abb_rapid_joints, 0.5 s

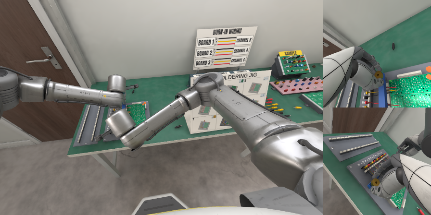R joints 74 18 -94 116 30 -84 102, 486 143 46, -1 0 -100, 94 34 -1, 18, tips 16 33 134, 26 68 135, 7 68 135, -11 47 60. L joints 81 44 -103 102 43 -69 114, 706 144 46, 0 1 -100, -94 -34 0, 19, tips 16 -33 134, 26 -68 135, 7 -68 135, -11 -46 60. Torso joints 712. Base. Camera 134 -10 599, 65 -10 -75, -15 -99 0
T_ROB_R: MoveAbsJ [74.1,18.0,-93.6,116.3,29.9,-83.7,102.2], vmax, fine, tool0;
T_ROB_R: g_MoveTo 18.5;
T_ROB_R: Set_thumb [15.7,33.3,133.8];
T_ROB_R: Set_index [25.7,67.9,135.1];
T_ROB_R: Set_middle [7.0,68.1,134.9];
T_ROB_R: Set_ring [-10.9,46.5,60.2];
T_ROB_L: MoveAbsJ [81.1,44.2,-102.7,102.0,42.7,-69.1,113.7], vmax, fine, tool0;
T_ROB_L: g_MoveTo 18.5;
T_ROB_L: Set_thumb [15.7,-33.3,134.2];
T_ROB_L: Set_index [25.5,-68.2,134.9];
T_ROB_L: Set_middle [6.6,-68.0,134.7];
T_ROB_L: Set_ring [-10.9,-45.9,60.2];
Set_torso [712.4];
Set_base [0.0,0.0,0.0];

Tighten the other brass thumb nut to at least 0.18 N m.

T_ROB_R: MoveAbsJ [82.0,16.9,-99.8,116.5,34.0,-82.9,114.3], vmax, fine, tool0;
T_ROB_R: g_MoveTo 22.2;
T_ROB_R: Set_thumb [15.6,32.2,133.6];
T_ROB_R: Set_index [25.8,70.3,135.3];
T_ROB_R: Set_middle [7.0,70.3,135.3];
T_ROB_R: Set_ring [-10.9,45.1,60.4];
T_ROB_L: MoveAbsJ [80.8,45.5,-102.8,102.5,40.9,-65.2,109.9], vmax, fine, tool0;
T_ROB_L: g_MoveTo 22.4;
T_ROB_L: Set_thumb [15.5,-31.1,134.5];
T_ROB_L: Set_index [25.4,-69.3,134.9];
T_ROB_L: Set_middle [6.6,-69.0,134.7];
T_ROB_L: Set_ring [-10.8,-45.6,60.6];
Set_torso [711.5];
Set_base [0.1,-0.3,-0.1];
